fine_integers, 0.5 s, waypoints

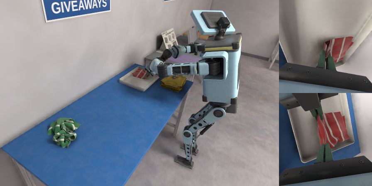R 600 -104 885, 47 28 -84, 87 -1 49, 2. L 619 8 847, 47 -27 -84, 87 0 49, 5. Base. Camera -45 1469 1694, 37 -74 -56, -87 -49 8
59980,-10398,88483,19557,20920,8155,232,61882,771,84721,18899,17633,2213,513,0,0,0

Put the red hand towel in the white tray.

59227,-10482,87966,19825,21111,7848,526,61190,772,83995,19105,17785,1902,152,-1,-5,0
